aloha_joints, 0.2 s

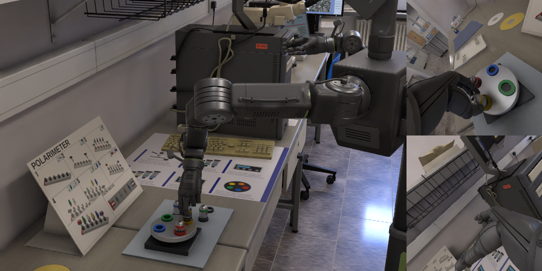R joints 6 42 33 139 70 -68 91, 443 -273 470, 48 86 -15, 87 -49 -7, 81, tips 13 -10 103, 18 89 104, 3 90 105, -11 90 102, -24 88 86. L joints 98 44 -135 97 84 -81 166, 450 333 101, 1 -10 -100, 40 -91 9, 19, tips 13 -24 105, 20 -55 105, 6 -56 105, -9 -36 47, -19 -35 43. Torso joints 781. Base. Camera -402 1450 871, 54 -76 -36, -81 -58 0
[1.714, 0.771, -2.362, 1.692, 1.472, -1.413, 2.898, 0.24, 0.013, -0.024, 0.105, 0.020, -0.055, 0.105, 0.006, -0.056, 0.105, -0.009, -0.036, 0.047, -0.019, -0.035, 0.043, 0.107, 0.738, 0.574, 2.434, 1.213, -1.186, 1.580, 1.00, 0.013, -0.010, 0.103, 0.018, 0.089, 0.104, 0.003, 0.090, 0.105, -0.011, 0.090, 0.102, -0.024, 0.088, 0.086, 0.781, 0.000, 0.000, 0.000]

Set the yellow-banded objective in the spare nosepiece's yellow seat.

[1.702, 0.767, -2.363, 1.682, 1.468, -1.406, 2.900, 0.05, 0.014, -0.039, 0.100, 0.019, -0.048, 0.103, 0.005, -0.047, 0.102, -0.009, -0.036, 0.046, -0.018, -0.035, 0.043, 0.107, 0.738, 0.575, 2.434, 1.214, -1.186, 1.579, 1.00, 0.013, -0.010, 0.103, 0.018, 0.089, 0.104, 0.003, 0.090, 0.105, -0.011, 0.090, 0.102, -0.024, 0.088, 0.086, 0.781, 0.000, 0.000, 0.000]
